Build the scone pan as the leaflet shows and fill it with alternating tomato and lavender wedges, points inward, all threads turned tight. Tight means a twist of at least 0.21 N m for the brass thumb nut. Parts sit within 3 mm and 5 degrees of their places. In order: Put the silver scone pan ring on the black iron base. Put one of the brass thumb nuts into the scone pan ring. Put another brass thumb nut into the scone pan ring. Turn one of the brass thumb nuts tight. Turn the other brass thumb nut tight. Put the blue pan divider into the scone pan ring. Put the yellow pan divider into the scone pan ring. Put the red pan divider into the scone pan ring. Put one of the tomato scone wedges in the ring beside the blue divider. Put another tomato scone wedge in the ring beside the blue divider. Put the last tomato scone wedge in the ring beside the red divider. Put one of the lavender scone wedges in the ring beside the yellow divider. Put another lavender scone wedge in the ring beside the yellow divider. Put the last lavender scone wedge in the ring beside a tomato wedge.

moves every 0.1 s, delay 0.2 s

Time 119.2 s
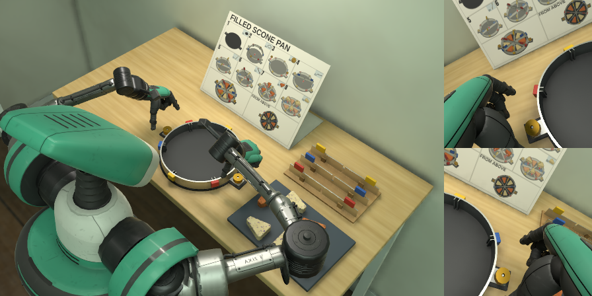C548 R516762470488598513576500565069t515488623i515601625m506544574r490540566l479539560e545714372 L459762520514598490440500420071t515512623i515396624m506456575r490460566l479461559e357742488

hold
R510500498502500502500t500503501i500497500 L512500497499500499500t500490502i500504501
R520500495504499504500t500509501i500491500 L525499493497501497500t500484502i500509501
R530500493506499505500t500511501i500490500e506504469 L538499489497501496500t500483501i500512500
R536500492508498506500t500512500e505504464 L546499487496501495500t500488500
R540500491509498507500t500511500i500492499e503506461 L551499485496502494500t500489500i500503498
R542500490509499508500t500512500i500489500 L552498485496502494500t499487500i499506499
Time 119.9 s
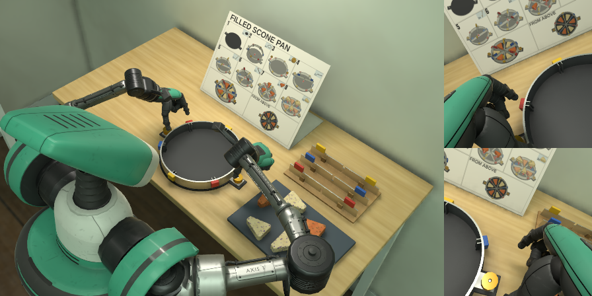C548 R525762468483597519575500566054t515498624i515591626m506544574r490540566l479539560e547716364 L471763516518597485439499421048t516496625i515409627m506456575r490460566l479461559e366747491

R543499490508499508500t500513500i500488500 L551498485496501494500t499486500i499511500
R543500491508499507500t500512500i500488500 L551500485495501494500t500490500i500513500
R543500491507499506500t500510500i500488500 L551500485495502493500t500492500i500512500
R543500491507499506500t500509500i500495500 L551500485496502493500t500499500i500512500
R543500491507499506500t500508500i500495500 L551500486496501494500t500498500i500505500
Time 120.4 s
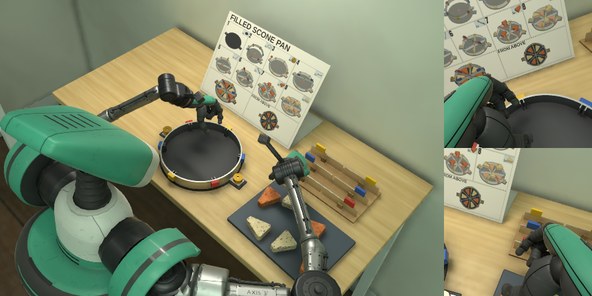C548 R550762464468589534573500569026t515517624i515573626m506544574r490540566l479539560e547720344 L502762507528593475435499424023t515478625i515424625m506456575r490460566l479461559e397757492

R543500491506499505500t501508498i501488497m500500499r500500499l500500499 L551499486495501494500t500498500i500505500
R543499491505499505500t501500500i499497500m501500500r500500501l501500500 L551500486495501493500t501490498i501509498m500500499r500499499
R543499492505499504500t500502500i500497500m500500501r500500501e500504502 L551500486495501493500t500499500i500502500r500499500
R542500492504499504500t501515497i502488497m500500498r500500498l500500498e501504507 L551500486495501494500t501492498i501507498
R542500492504499503500t500501500i500503500m499500500r500500499l499500500e501506511 L551500486495501494500t500503501i500497501r500500501
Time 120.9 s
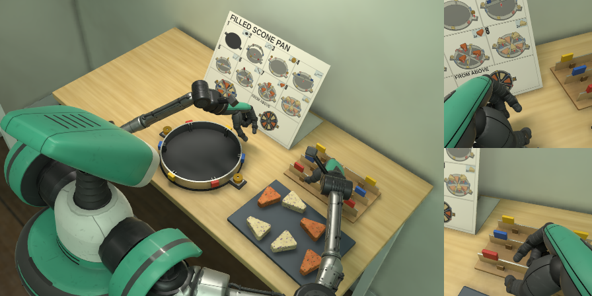C548 R571761460459581541571500570014t516525624i515565625m507543574r490540566l479539559e546722341 L528761499536587467433499426012t515472624i516434624m506456574r490460565l479461559e415758489

R542500492503499503500i499506501r500500501l500500501 L551500485495501494500m500500501e534486489
R542499492503500503500r500500501 L551500486495500493500i499496501e533481490
R539500492502500502500m500500501l501500500 L550501487495500493500e534482485
R537499493502500501500 L547500488495501494500e535482480
R530500494 L539501490496500495500e530483481
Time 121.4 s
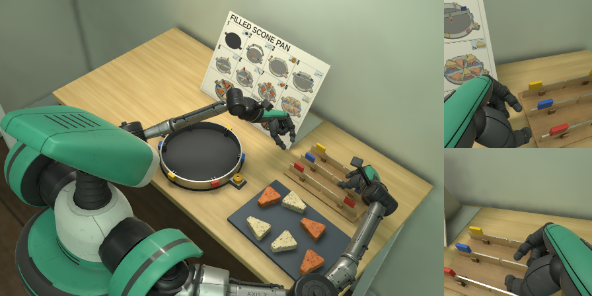C548 R596761455453576546570500571014t515526624i515568625m506543574r490540566l479539560e547726351 L559761490544579457430499428015t515474625i515432625m506456575r490460566l479461559e440749480

R522500496501500500500 L529502493497500496500e521484486
R512499498 L515501497e511490493
R503499499 L504501500e502498499
Le499501501
hold
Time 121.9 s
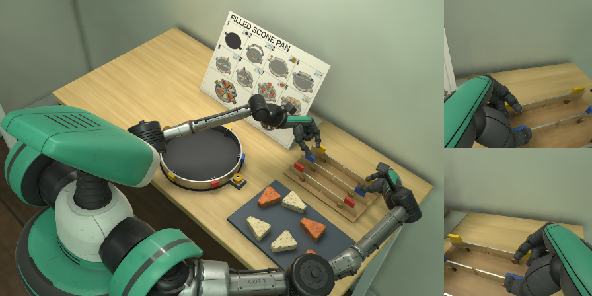C548 R606761454452574547570500572015t515526624i515568626m506543575r490540566l479539559e547726360 L572761486547575453429500429015t515474625i515432625m506456575r490460566l479461559e450742474

hold
hold
L499500501
L499499502
hold
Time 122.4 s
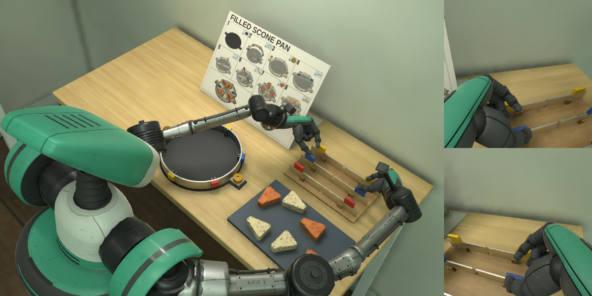C548 R606761453453575547570500572015t515526624i515568626m506543575r490540566l479539559e547726360 L572761487547575453430500429015t515474625i515432625m506456575r490460566l479461559e450742474

hold
hold
R498506500t500504500i500495500 L499505499t500493500i500504500
R497511500 L499509498e496503501
R497512499i500494500 L499513498500499499500i500504500e495503504
R498511499t499503501i500494500 L499513498t500495500i500505500e496504503
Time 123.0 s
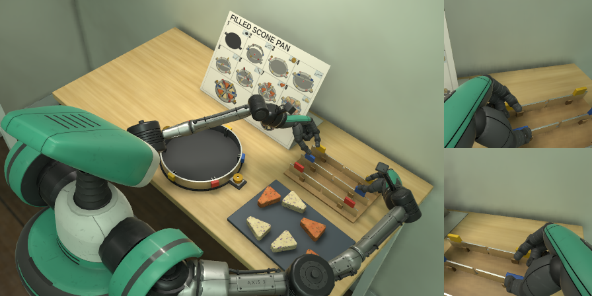C548 R605762453453575547570500572014t515526624i515567626m506543575r490540566l479539559e547727360 L572762487547574453430500429014t515473625i515432625m506456575r490460566l479461559e450742474

R499510500t499503501i500494500 L499514498t499495500
R499508500t500504500i501494500 L499513498i500505500
R500508500t500506500i501494500 L499511499t500495500i501505500
R500508500t500506500i501494500 L500508500t500495500i500505500
R499505500t500505500i500497500 L500504500t500498500i500505500
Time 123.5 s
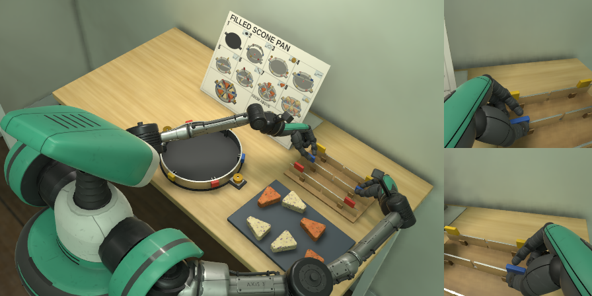C548 R604768453452574547570500571004t515532625i516558626m506543575r490540566l479539559e546729359 L572769486548574453430500428001t515464625i515439625m506456575r490460566l479461559e448745475

R499502500t500502499i500496499 Lt500496498i500503499
Rt501507497i502490496m500500499r500500499l500500499 Lt501490496i501508497m500500498r500500498l500499499
Rt501513495i502486494m500500497r500500497l500500497 Lt501484494i502512495m500500497r500500497l501500497
Rt502516494i503485493 Li502512495m500500497l501499497
Rt501517494i502486494m500500497r500500497l501500497 Lt502484494m500500497r500500497
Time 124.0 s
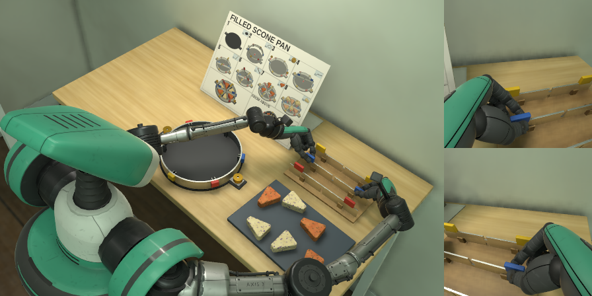C548 R605770453453574547570499571000t515535625i516554626m506543574r490540566l479539559e546730360 L572771486548574453430500428000t515463625i516444625m506456574r490460566l479461559e448746474

Rm500500497r500500497l501501498 Lm500500497r500500497l501500498
Rt501515495m500500497l501501498 Lm500500497l500500498
Ri503484494m500500497r500500497l500500498 Li502513495m500500497r500500497l500500498
hold
Rm500500497r500501497l500500498 Lt501486495m500500497r500499497l500499498
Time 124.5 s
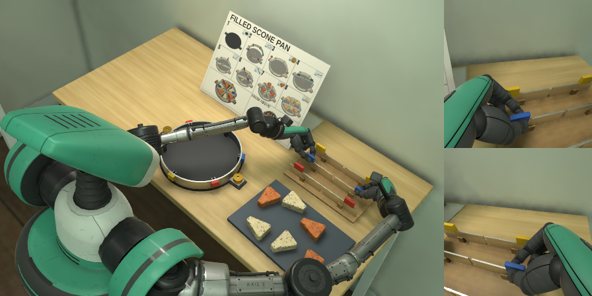C548 R604770454453574547570500571000t515537624i516554626m506544569r490540561l479540555e546730360 L572772486548574453430500428000t515461624i516443625m506456569r490460561l479460555e448746474

R500496500 L500496500
R500492500t501514495m501500497l500501498 L500491500m500500497r500499498l500499498
R500485500m501500497r499501498 L499485500
R499479499 L499480500m500500497r500499499l500499499
R498474498m500501498r499501499l500501499 L498474499
R497472497 L497472497
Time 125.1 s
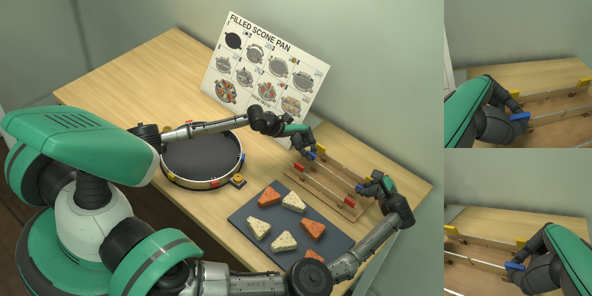C548 R605767454453575547570500571000t515537624i517554626m507544564r490541557l479540552e546729359 L572768486548574453430500428000t515461624i516444625m506456565r490459557l478459552e448745475

R493475492 L492475493m500499499r499499499
R488481487500500501500 L487481488
R485489485e500494472 L485489485
R485494485e498495472 L485494485
R490498490 L490498491
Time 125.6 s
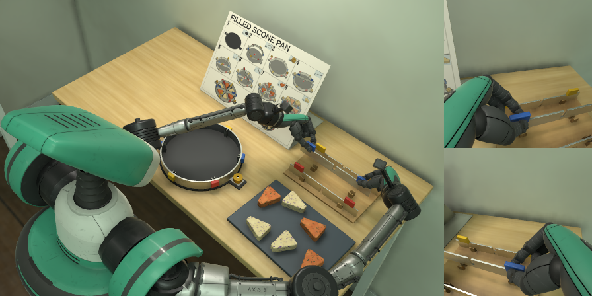C548 R601754450453574547570500571000t515537624i517554626m507545563r490542556l478541551e547724348 L568755482549574454431500428000t515461624i516444625m507455562r490458556l478458551e445745479

hold
hold
hold
hold
hold
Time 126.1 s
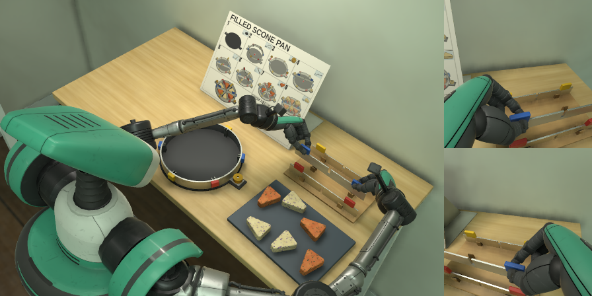C548 R597753446452574547570500571000t515537624i517554626m507545563r490542556l478541551e547723344 L565754479548574453430500428000t515461624i516444625m507455562r490458556l478458551e443746480

R500498499 L499499499
L500498499
hold
hold
hold
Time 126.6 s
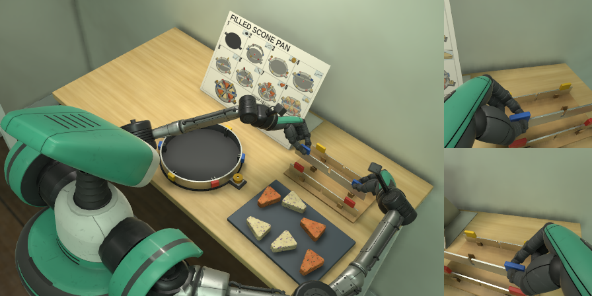C548 R597753446452574547570500571000t515537624i517554626m507545563r490542556l478541551e547723344 L565754478548574453430500428000t515461624i516444625m507455562r490458556l478458551e443746479

B500500505
B500500518
B499500536
B499501550
B499501557
B499500558
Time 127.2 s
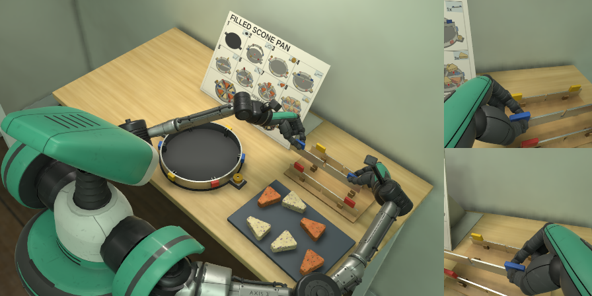C548 R594753455449574544566500575000t515537624i517554626m507545563r490542556l478541551e549723350 L559754486551574456434500424000t515461624i516444625m507455562r490458556l478458551e437746480

B499500551
B500500537
B500500519
L500500499
hold
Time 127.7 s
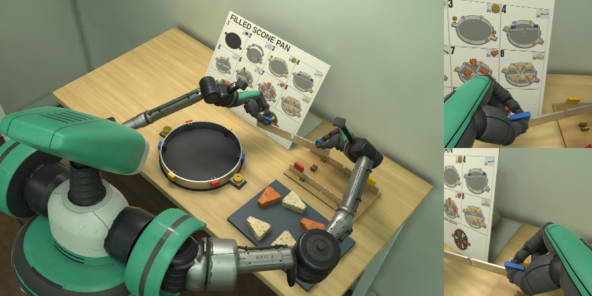C548 R576753486442574534551500586000t515537624i517554626m507545563r490542556l478541551e552723374 L537754509558574466450500414000t515461624i516444625m507455562r490458556l478458551e418746481

hold
hold
R488500501500498500500 L486500498500499500500
R475500501500497500500 L472500496500497500500
R462499501500496500500 L458499494500495500500
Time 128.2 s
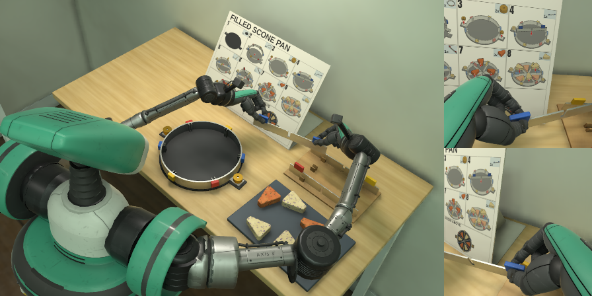C548 R575753487442574533550500587000t515537624i517554626m507545563r490542556l478541551e552723375 L535754510559574467451500413000t515461624i516444625m507455562r490458556l478458551e415748481

R454499501500494500500 L449499493500494500500
R450500502500493500500 L445500492500494500500
R449500502500493500500 L444501492500494500500
R448500502500493500500e501496496 L443501491499495500500e448510499
R448500502500493500500 L443500491499495500500e447505497
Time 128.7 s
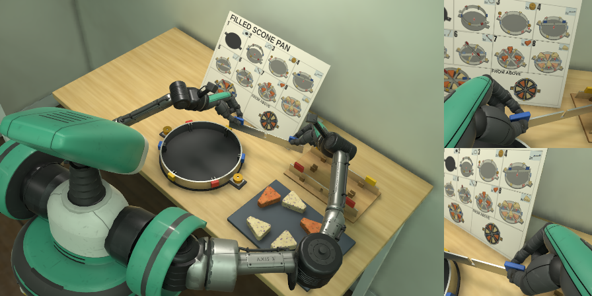C548 R555753488439574528542500591000t515537624i517554626m507545563r490542556l478541551e552724370 L513754507562574473459501409000t515461624i516444625m507455562r490458556l478458551e397756482

R448499503500493501500 L443500491500494501500
R448500503500494501500t501513496i503483493r500501500 L444500491500494501500
R450501502500494500500 L446502492499494500500
R453502502500494500500 L450503492499495500500
R462506502500495500500 L460507493500496501500
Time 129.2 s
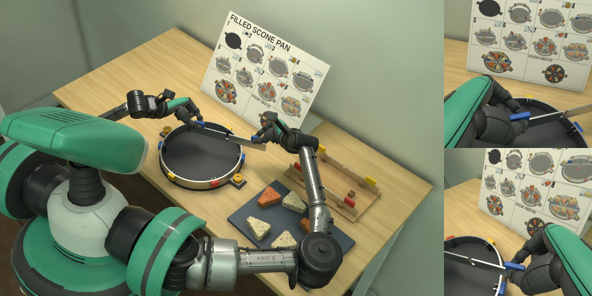C548 R527754489436574521531500595000t515537624i518554626m507545563r490542556l478541551e553723371 L483755503565574481470501404000t515461624i516444625m507455562r490458556l478458551e369760479

R474510501500496500500 L473511495500497501500
R487513500 L486513497
R495512500501499501500 L495512498
R499507500t500515495 L500507499
R500502500
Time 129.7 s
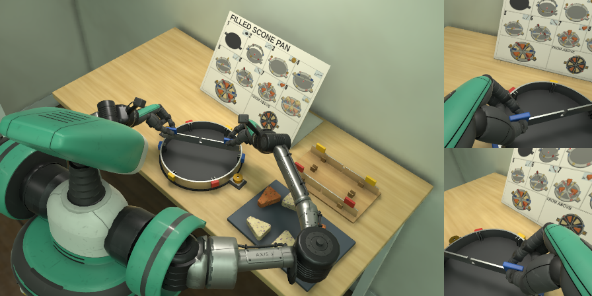C548 R509759489435575516523500597000t517535625i521553626m507545563r490543556l478541551e552725374 L464760500566574486478501403000t514461624i516444625m507455562r490458556l478458551e348757471

L500500500
hold
R500500500499500500500 L500500499499500500500
R501501502497498500500 L501501498497498501500
R502502504495496501500t501515495 L502501498495497501500
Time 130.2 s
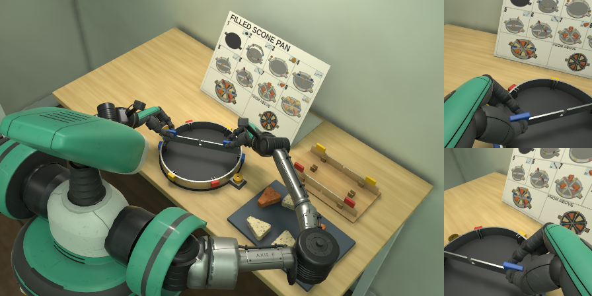C548 R509760490435574516523500597000t517535625i521553626m507545563r490543556l478541551e552725375 L464761500566574485477501403000t514461624i516444625m507455562r490458556l478458551e348757471

R503502504494496502500 L502502498494497501500
R503502504495496502500e498498513 L502502497494496502500
R501501502497497501500
hold
Rt502515495
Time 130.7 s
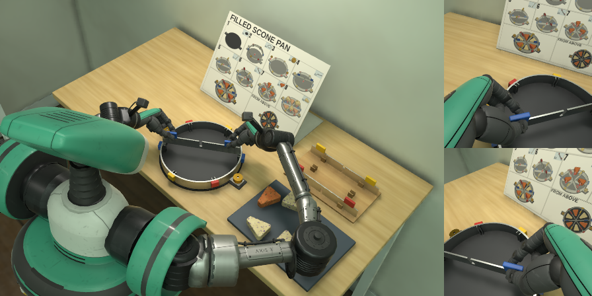C548 R510761491433574505517509598000t517535625i521553626m507545563r490543556l478541551e551725380 L465762499565574482483491402000t514461624i516444625m507455562r490458556l478458551e351759472

hold
hold
R499500500 L500501500
R499501500
R499502500 L500502500
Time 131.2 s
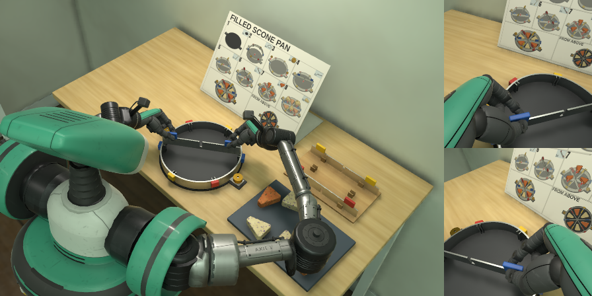C548 R510761491433574505517509598000t518535625i521553626m507545563r490543556l478541551e551725380 L465762499565574482483491402000t514461624i516444625m507455562r490458556l478458551e351759472

R499503500 L500503500
R500504500t503516495 L500504500
R500505500 L500505500
R499505500 L501505500
R499505500 L500505499
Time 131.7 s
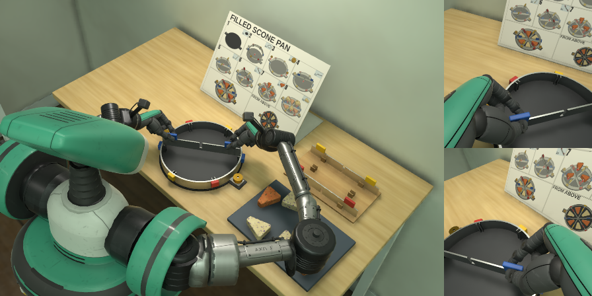C548 R510763491432574505517509598000t518536625i521553626m507545563r490543556l478541551e551726380 L465764499565574482483491402000t514461624i516444625m507455562r490458556l478458551e351759471

R499505499 L500505499
R499506499 L500505499e497499500
R500506500 L501505500
R500506500 L501505500
R499505500 L500506499
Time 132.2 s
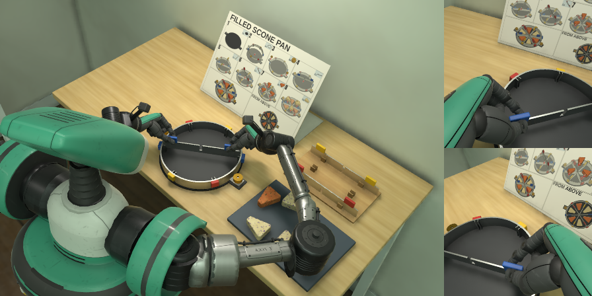C548 R510766491433574505517509598000t518536625i521553626m507545563r490543556l478541551e551727380 L465767499565574483483491402000t514461624i516444625m507455562r490458556l478458551e350759471

R499505499 L500506499
R499505499 L500505500t503486495
R500505500 L501505500
R499506500 L500505499
R499505500t504515495 L500505499
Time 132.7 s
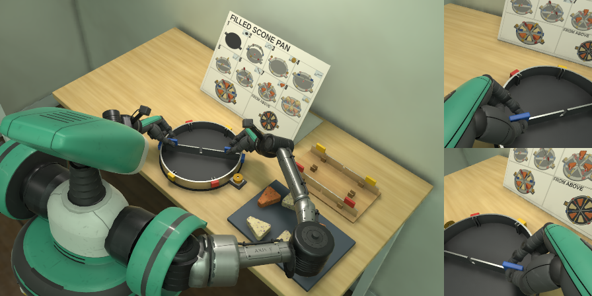C548 R510769491433574505517509598000t518536625i521553626m507545563r490543556l478541551e551728380 L465770499565574482483491402000t514461624i516444625m507455562r490458556l478458551e349760470

R499504499 L500504500
R499503499 L501503500
hold
hold
R499501500500501501500t502512496i498487494 L501501500500500501500t503490497i502510497
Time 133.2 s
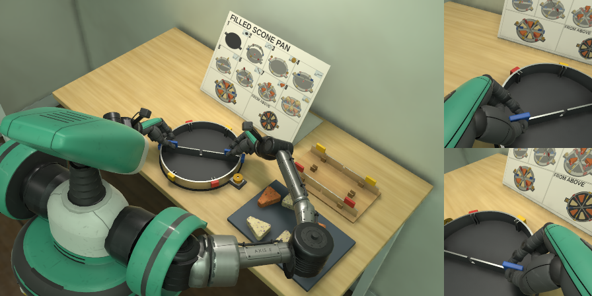C548 R510771491433574505517509598000t519536625i521553626m507545563r490543556l478541551e550729380 L465772499565574483483491402000t515461624i516444625m507455562r490458556l478458551e349760469

R500501500500501502500t501504499i499496499 Lt501496499i501503499
R500500500500500500500t500499500i501500500 L501500499t500501500i500499500
R500499500t501499500i502501500 L501499499499500499500t500501500
R499493500500500499500t501498500i501502500 L500494500t500502500i500499500
R500487500t500498500i500502500 L500487500t500502500i500498500
R500480500t499495500i499507500m500499502r500499502l500499501 L500480500t500507500i499494500m500500502r500501501l500501501
